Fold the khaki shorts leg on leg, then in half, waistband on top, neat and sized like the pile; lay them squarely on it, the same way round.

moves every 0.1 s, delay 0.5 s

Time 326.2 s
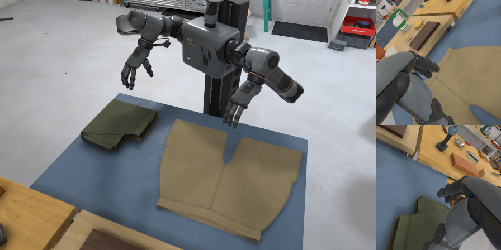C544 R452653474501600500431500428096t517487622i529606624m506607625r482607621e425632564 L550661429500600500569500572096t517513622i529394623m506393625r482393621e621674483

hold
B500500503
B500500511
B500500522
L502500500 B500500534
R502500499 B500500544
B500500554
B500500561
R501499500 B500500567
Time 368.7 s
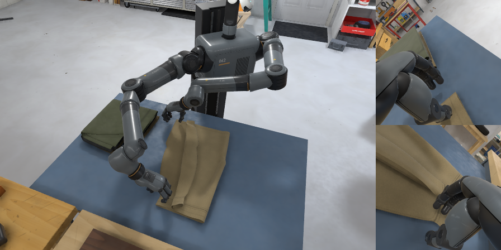C544 R474717378503600499596497473044t516517623i526577625m506577624r485577621e445663470 L487715483495600502593505463043t517483624i526424624m506423625r485423621e599647477

R504489507500500501500r499507500 L512493484500490499500i501494499r499493499
R505492509500500502500 L512494483500488499500
R505495510 L513496481500487500500r500499500
R505497512501500501500i500502499 L514497480500487500500
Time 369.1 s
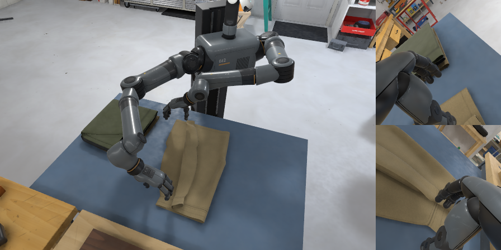C544 R474710379503600499596497473085t517496623i528597625m506598625r483598621e444661470 L491708478495600501597505475085t517504624i528402625m506403625r483403622e604640477

R507498513501500502500 L514498480500487500500
R508498514501499502500 L514499480500487499500
R507499514501499502500 L515499478500486499500e508489503
R507499515501500502500 L515499477500486500500e507490503
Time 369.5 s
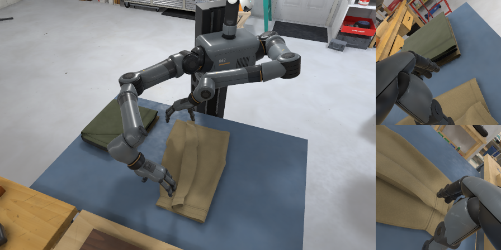C544 R476706382501600499596499473096t517487622i529604624m506607625r482607621e441657473 L496705470496600501600504492096t517512622i529394623m506393625r482393621e609635478

R507499515501500502500 L515500477500485500500
R508500516501499502500 L516501478500485499500
R508500517501499502500 L516501478500485499500
R508501518501500502500 L516501477500485500500
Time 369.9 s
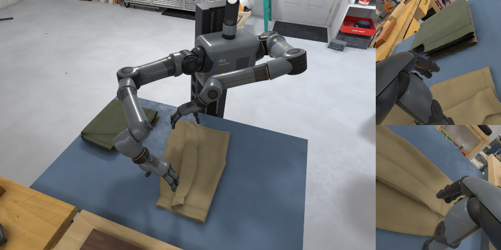C544 R479705388498600501596502474096t517487622i529602625m506607625r482607621e439652477 L503704460497600500599503515096t517513622i529394623m506393625r482393621e614631479

R509501518501500502500 L515501477500485500500
R510501518502499502500e496498509 L515503477500485499500e505501501
R510501518502499503500e494510510 L516503476500485499500e504502500
R508501517501500503500e493511511 L515503477500486500500e505502501
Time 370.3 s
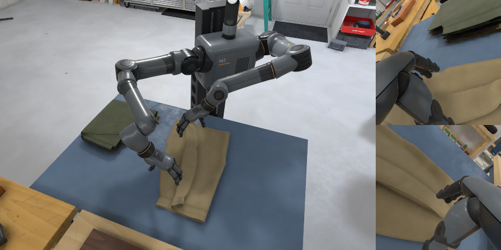C544 R482705394495600502597505474096t517487622i529602625m506607625r482607621e438644481 L509704451497600500594503534096t517513622i529394623m506393625r482393621e618630480

R508502517501500502500e494509511 L515503479500486500500
R509501517501500502500 L515503479500486499500
R509501517501499503500 L514503479500487499500
R508502517501499503500 L513504480500487499500
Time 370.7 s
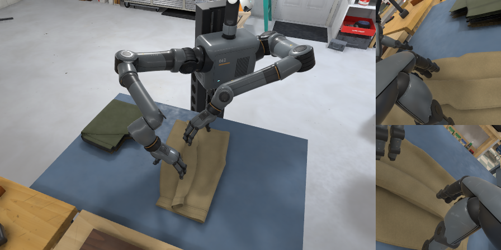C544 R486706402492600504597509475096t517487622i529602625m506607625r482607621e436641485 L516705441498600500584502555096t517513622i529394623m506393625r482393621e620631481

R508503516 L513504481500487500500
R508502515501500502500 L512505483500488500500
R508502514501499502500 L512505483499489499500
R508502514501499502500 L511505484499490499500
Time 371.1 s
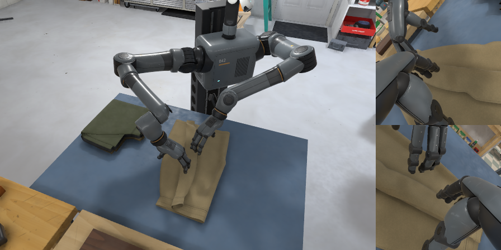C544 R490706409488599505596513476096t517487622i529602625m506607625r482607621e434645490 L523707431499600500570501571096t517513622i529394623m506393625r482393621e622632481

R507502512501500502500 L511504485500490500500
R506502512 L510504486500491500500
R505502511501500501500 L509505487500492500500e496500499
R505502509501499501500 L507505489500492499500e495500499
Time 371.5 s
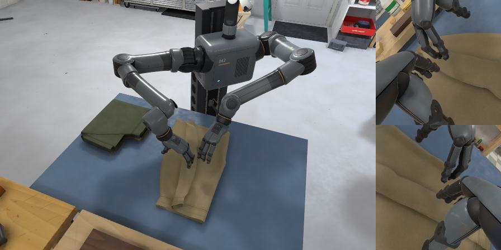C544 R493707416484599506596517476096t517487622i529602625m506607625r482607621e433648493 L528709423499600500556501583096t517513622i529394623m506393625r482393621e622635480

R504502508 L506504490500493499500
R502502505500500501500 L504503494
hold
hold
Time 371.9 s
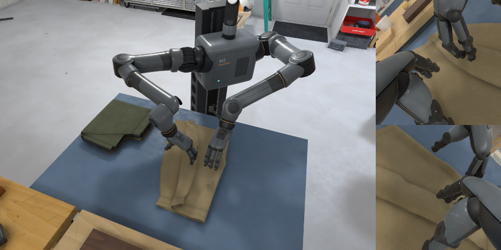C544 R496709422482598507595519477096t517487622i529602625m506607625r482607621e432649495 L533711416500600500542500591096t517513622i529394623m506393625r482393621e621636480

hold
hold
hold
R501500500 L501500499 B500500499
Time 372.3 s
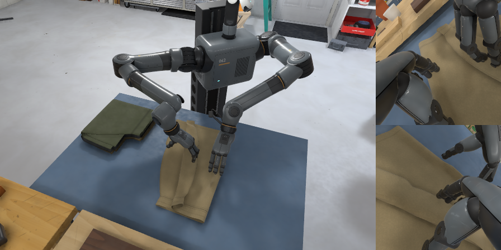C544 R497709424481598507595521478096t517487622i529602625m506607625r482607621e432649496 L535712413501600500537500593096t517513622i529394623m506393625r482393621e620637479

R502500498 L502500498 B499500498
R503499497 L502500498 B497500497
R503499496500499500500 L503500497500499500500 B496500496
R504500495 L505499496 B495500496
R507500493500499500500 L508500494500499500500 B494500495
R509500492500499500500e507482487 L509500493500499501500 B493500494
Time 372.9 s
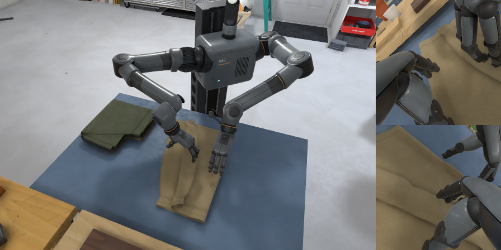C544 R497709424480598507595521477096t517487622i529602625m506607625r482607621e432649495 L535712413501600500537500593096t517513622i529394623m506393625r482393621e620637479

R509500491500499500500 L510500492500498500500 B493500494
R510500490500498500500 L511500492500498500500 B492500493
R511499488 L511500491500498500500 B491500492
R510499488500498500500 L512500490 B490500491
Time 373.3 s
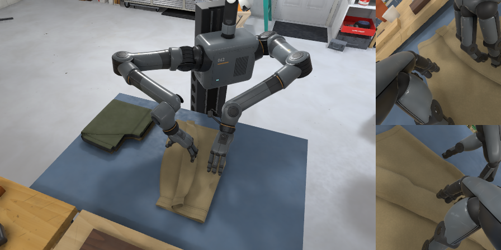C544 R496709424480598508595521477096t517487622i529602625m506607625r482607621e431645496 L533712413501600500538500593096t517513622i529394623m506393625r482393621e618637480

R510499487e523466481 L513500490500498500500 B489500490
R512499486499498500500e525470481 L513500490500498500500 B489500489
R513500487e525475481 L513499489500498500500 B489500490
R513499485499498500500 L515499488500498500500 B489500490
